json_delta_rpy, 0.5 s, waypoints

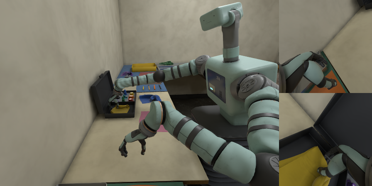R 713 -289 25, -21 0 -98, 98 0 -21, 22, tips 13 22 104, 18 56 105, 4 57 105. L 535 280 131, 0 0 -100, -100 0 0, 50, tips 13 -8 104, 18 -71 105, 4 -71 105. Base. Camera 493 706 548, 2 -93 -38, -100 -1 -4

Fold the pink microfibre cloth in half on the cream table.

{"right": {"position": {"x": -3.0, "y": 0.6, "z": 26.1}, "rotation": {"roll": 0.0, "pitch": 0.1, "yaw": 0.0}, "grip": 0.41, "thumb": {"thumb_x": 0.0, "thumb_y": -6.0, "thumb_z": 0.0}, "index": {"index_x": 0.0, "index_y": 6.0, "index_z": 0.0}, "middle": {"middle_x": 0.0, "middle_y": 5.9, "middle_z": 0.0}}, "left": {"position": {"x": -7.6, "y": -22.5, "z": -3.1}, "grip": 0.48, "thumb": {"thumb_x": 0.0, "thumb_y": -6.1, "thumb_z": 0.0}, "index": {"index_x": 0.0, "index_y": 7.1, "index_z": 0.0}, "middle": {"middle_x": 0.0, "middle_y": 6.2, "middle_z": 0.0}}}
